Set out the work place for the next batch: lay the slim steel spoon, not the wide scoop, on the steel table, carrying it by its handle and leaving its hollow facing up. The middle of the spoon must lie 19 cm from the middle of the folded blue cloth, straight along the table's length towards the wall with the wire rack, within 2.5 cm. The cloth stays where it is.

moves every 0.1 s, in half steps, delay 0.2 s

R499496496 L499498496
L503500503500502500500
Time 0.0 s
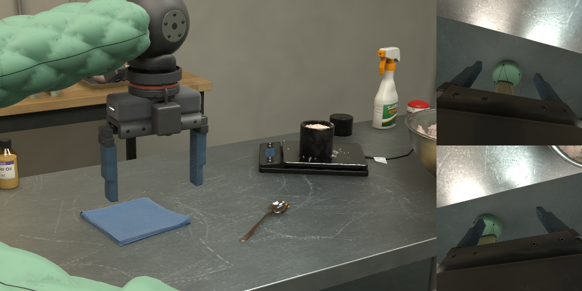C518 R624601560500600500587500550110e716518476 L481585469500600500587500550110e397548377

L506504515502506500495
L513512536504514501500
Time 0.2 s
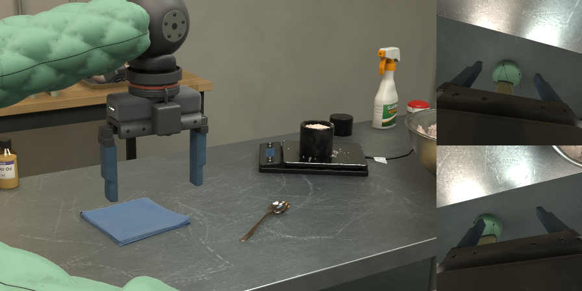C518 R624601560500600500587500550110e716518476 L481586469500600500587500550110e397548377

L523520560505522503495
L532528579507528502500
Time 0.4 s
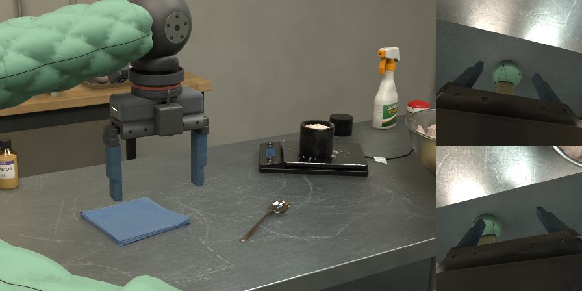C518 R624601560500600500587500550110e716518476 L482586472500600501588500547105e397548379

L537534592509532502495e539522585
R501496496 L537534594509534504500e544522586
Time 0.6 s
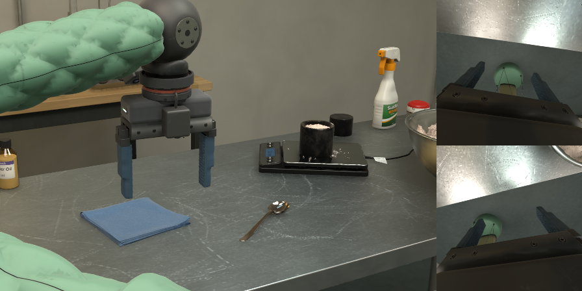C518 R624601560500600500587500550110e716518476 L485588477499600502591500541100e400549385

L538532596511536503495e545522582
L537532594511534502500e546526577
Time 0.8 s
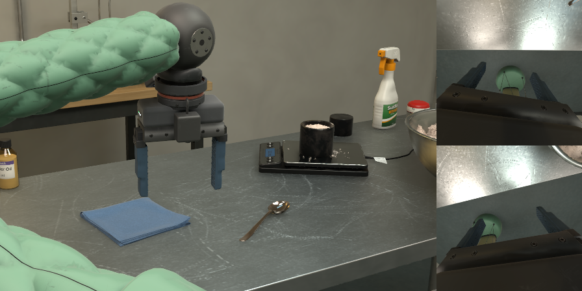C518 R624601560500600500587500550110e716518476 L489593488499600505596500530095e404552393

R499494496 L540534595510536500495e550530578
L540534595510536500500e551530574
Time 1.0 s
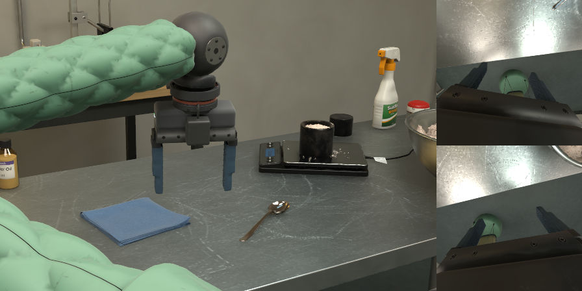C518 R624601560500600500587500550110e716518476 L494597501499600509599500513090e408553401

L538534596510534500495
L537534594510534500500
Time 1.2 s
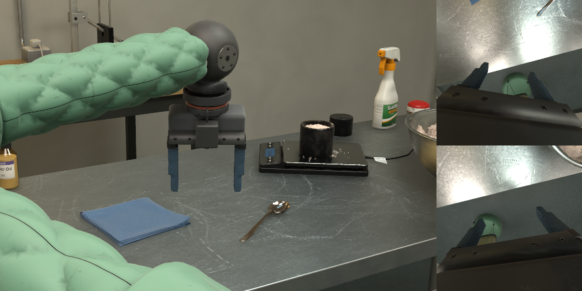C518 R624601560500600500587500550110e716518476 L498602512500599512600500499085e413556409

L540538595512534497497
L539540591512532497500e559542566
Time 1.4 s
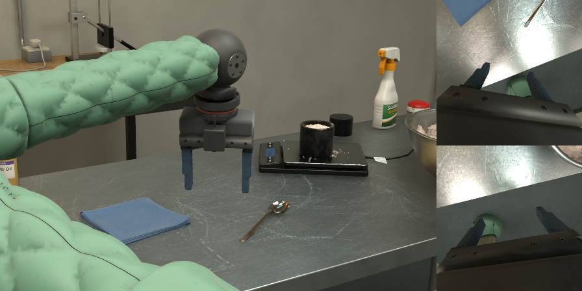C518 R624601560500600500587500550110e716518476 L503606523502599515599500486080e418559416

L537546592510532498500e563538563
L533548585510530498500
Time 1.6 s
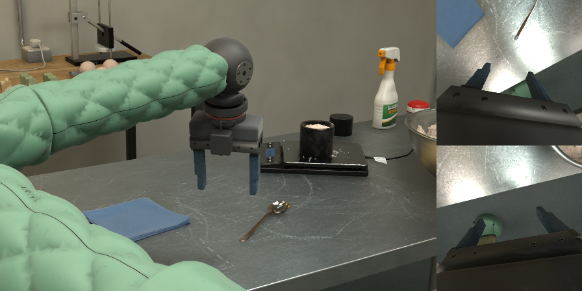C518 R624601561500600500587500550110e716518476 L506609531504598517597500477077e424563423

L531550575507526496500
L524542558505520497500
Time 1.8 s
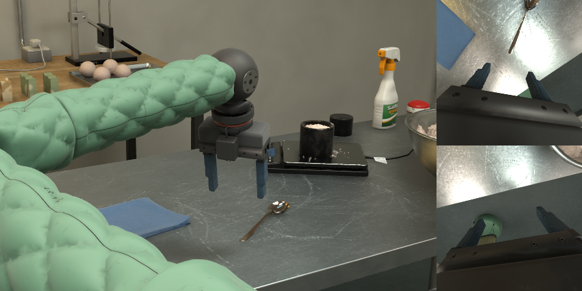C518 R624601560500600500587500550110e716517476 L511616544508598520593500462077e430566429

L518532539506514499500
L509518520506508499500
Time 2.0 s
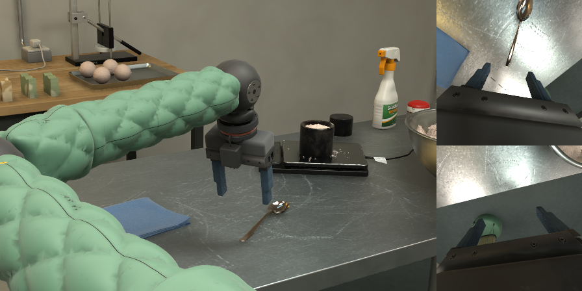C518 R624601561500600500587500550110e716518476 L515622552511597520589499454077e435571434

L503508512504504499500
L501502504502502500500
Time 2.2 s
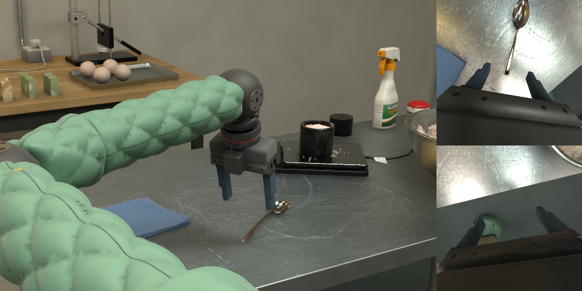C518 R624601561500600500587500550110e716518476 L517625556513597521587500450077e439574437

L502500500
hold
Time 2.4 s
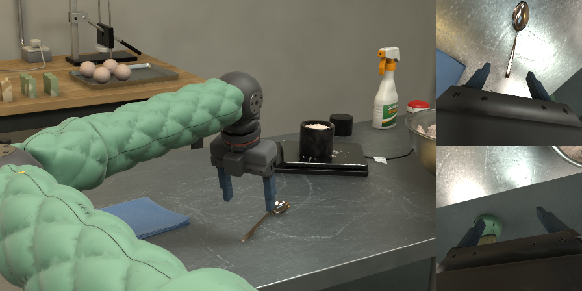C518 R624601560500600500587500550110e716518476 L517626557513597522586500449077e440575438

hold
hold
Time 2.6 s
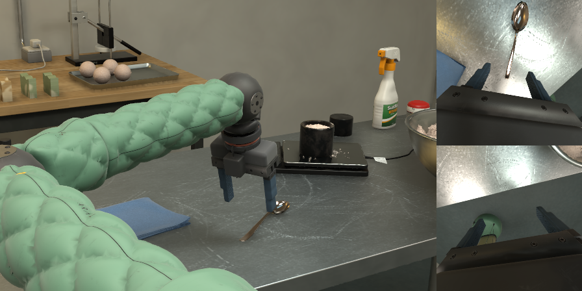C518 R624601560500600500587500550110e716518476 L517626557513597522586500449077e440575438

hold
hold
L499492494
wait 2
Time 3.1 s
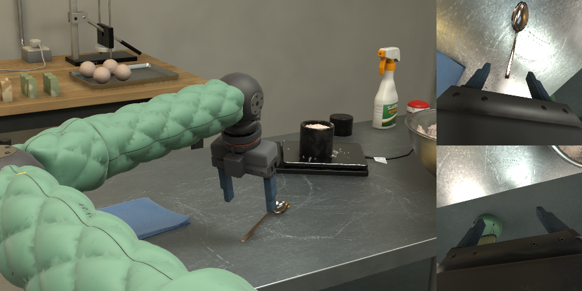C518 R624601560500600500587500550110e716518476 L517627557513597522586500449077e440575438

L499496496
hold
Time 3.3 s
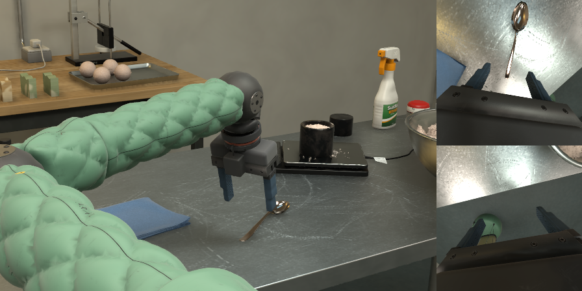C518 R624601560500600500587500550110e716518476 L517626557513597522586500449077e440575438

L499496496500500500487
L502504501
L506514509500500500463
L515530519e537516526
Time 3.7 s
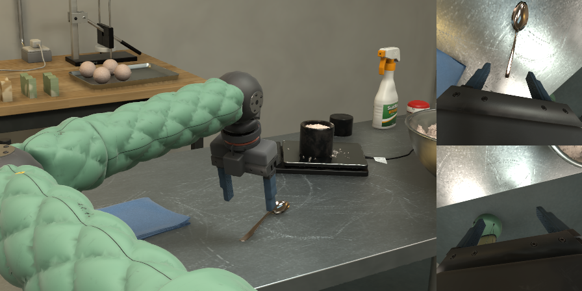C518 R624601560500600500587500550110e716518476 L517626557513597522586500449077e440575438

L519546526500500500490
L516548523
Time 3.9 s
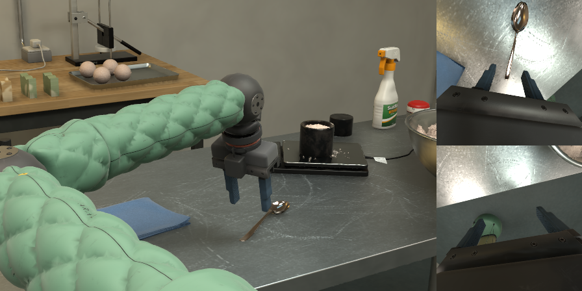C518 R624601560500600500587500550110e716518476 L518628558513597522586500449044e441576439

L510542514
L503524505
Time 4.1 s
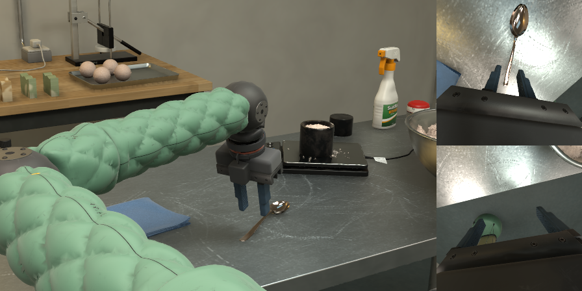C518 R624601560500600500587500550110e716517476 L519631560513597522586500449034e444577441

L502514500
L500504498
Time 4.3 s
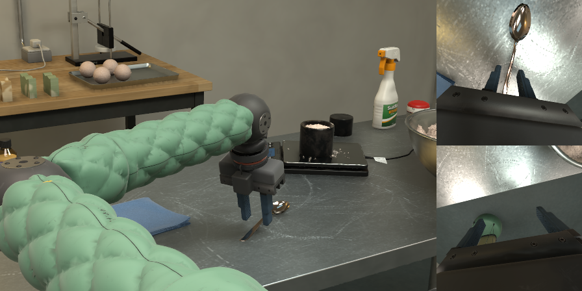C518 R624601561500600500587500550110e716517476 L521637563513597522586500449034e447581442

hold
L501496498
